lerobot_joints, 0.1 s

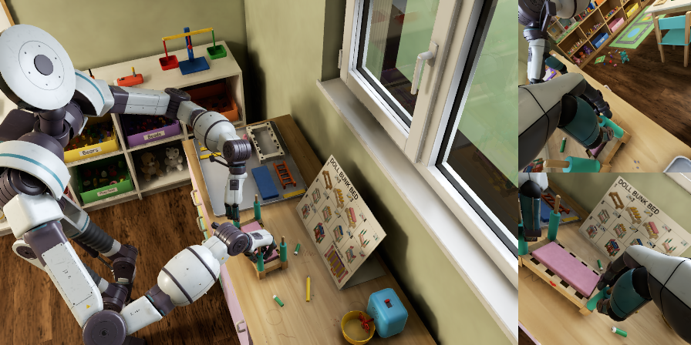R joints 61 42 -51 103 52 -62 9, 712 -120 135, -2 1 -100, 78 62 -1, 16, tips 21 40 153, 34 76 154, 9 76 155. L joints 64 43 -56 106 81 -67 -41, 604 77 135, 1 0 -100, -3 100 0, 15, tips 22 -39 153, 33 -74 154, 8 -75 154. Torso joints 496. Base. Camera 843 -1106 1564, -8 70 -71, 100 6 -5
{"right_j1.pos": 61.4, "right_j2.pos": 41.8, "right_j3.pos": -51.0, "right_j4.pos": 103.2, "right_j5.pos": 52.2, "right_j6.pos": -61.9, "right_j7.pos": 8.9, "right_grip.pos": 13, "right_thumb_x.pos": 20.8, "right_thumb_y.pos": 39.8, "right_thumb_z.pos": 152.7, "right_index_x.pos": 33.7, "right_index_y.pos": 75.7, "right_index_z.pos": 154.2, "right_middle_x.pos": 9.2, "right_middle_y.pos": 76.5, "right_middle_z.pos": 154.5, "left_j1.pos": 63.5, "left_j2.pos": 42.9, "left_j3.pos": -55.8, "left_j4.pos": 106.1, "left_j5.pos": 80.9, "left_j6.pos": -67.3, "left_j7.pos": -40.8, "left_grip.pos": 13, "left_thumb_x.pos": 22.3, "left_thumb_y.pos": -38.7, "left_thumb_z.pos": 152.9, "left_index_x.pos": 33.4, "left_index_y.pos": -74.0, "left_index_z.pos": 154.3, "left_middle_x.pos": 8.3, "left_middle_y.pos": -75.3, "left_middle_z.pos": 153.8, "t1.pos": 495.8, "forward.pos": 0.0, "left.pos": 0.0, "turn_left.pos": 0.0}

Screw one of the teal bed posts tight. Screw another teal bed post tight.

{"right_j1.pos": 57.1, "right_j2.pos": 38.1, "right_j3.pos": -47.9, "right_j4.pos": 108.0, "right_j5.pos": 31.4, "right_j6.pos": -72.0, "right_j7.pos": 35.8, "right_grip.pos": 1, "right_thumb_x.pos": 21.9, "right_thumb_y.pos": 49.0, "right_thumb_z.pos": 150.8, "right_index_x.pos": 32.7, "right_index_y.pos": 72.7, "right_index_z.pos": 153.2, "right_middle_x.pos": 9.1, "right_middle_y.pos": 71.2, "right_middle_z.pos": 152.2, "left_j1.pos": 68.1, "left_j2.pos": 38.5, "left_j3.pos": -58.4, "left_j4.pos": 98.0, "left_j5.pos": 91.5, "left_j6.pos": -79.1, "left_j7.pos": -64.0, "left_grip.pos": 0, "left_thumb_x.pos": 21.3, "left_thumb_y.pos": -49.5, "left_thumb_z.pos": 149.8, "left_index_x.pos": 32.6, "left_index_y.pos": -70.9, "left_index_z.pos": 153.4, "left_middle_x.pos": 8.4, "left_middle_y.pos": -71.5, "left_middle_z.pos": 152.2, "t1.pos": 496.1, "forward.pos": 0.1, "left.pos": 0.0, "turn_left.pos": 0.0}
